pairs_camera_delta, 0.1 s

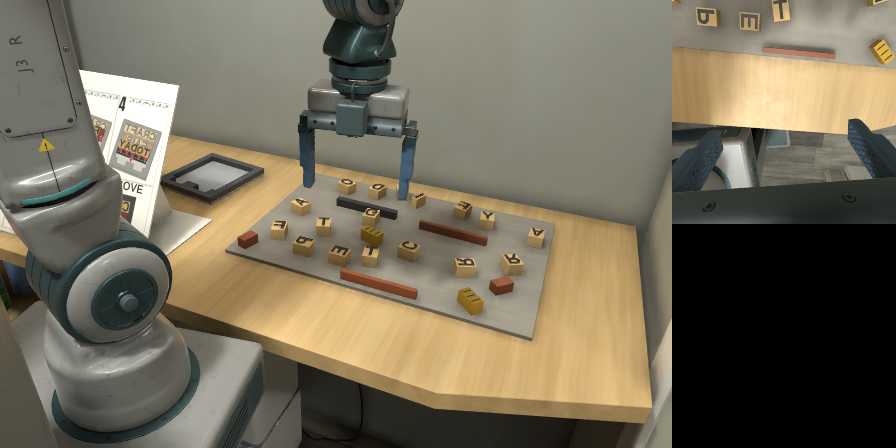R 24 -53 668, -2 86 51, 97 14 -20, 110. Base. Camera 503, 2 -86 -51

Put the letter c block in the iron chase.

position x=+0 y=+0 z=+0 | base forward=+4 left=+0 turn_left=-1.9
